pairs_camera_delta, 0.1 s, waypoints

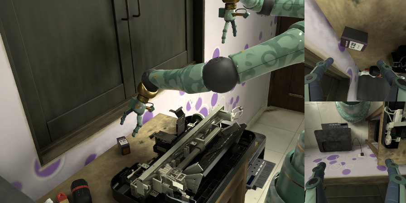R 273 -227 1015, 7 89 44, -61 39 -69, 83, tips 0 -50 96, 0 49 97. L -77 84 912, -45 88 18, 56 43 -71, 63, tips 0 37 96, 0 -37 97. Camera 560, -7 -89 -44

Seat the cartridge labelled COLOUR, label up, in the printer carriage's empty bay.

R: position x=+0 y=+1 z=+0 rotation rx=+0.0 ry=+0.0 rz=+0.1 | L: position x=-12 y=+16 z=+8 rotation rx=-4.3 ry=+6.4 rz=+3.6 grip=+1 thumb thumb_x=+0 thumb_y=+0 thumb_z=+0 index index_x=+0 index_y=+0 index_z=+0
